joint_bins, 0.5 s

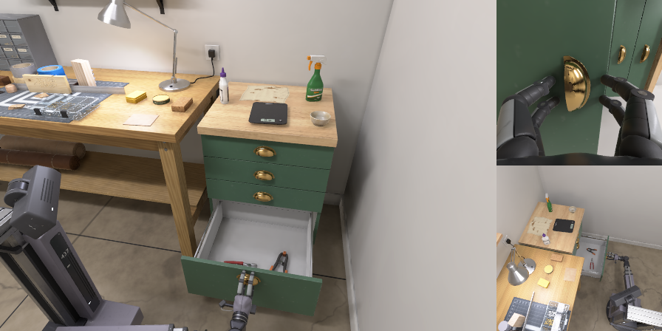R joints -12 28 45 90 -78 -90, 591 361 189, 0 100 0, 0 0 100, 68, tips 18 -44 147, 18 40 146, -18 40 146, -18 -41 146. Torso joints 45. Camera 724 -313 1273, -16 80 -58, 98 19 0

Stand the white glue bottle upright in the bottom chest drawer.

139 126 126 128 117 128 136 128 129 128 128 126 128 128 125 128 128 129 129 128
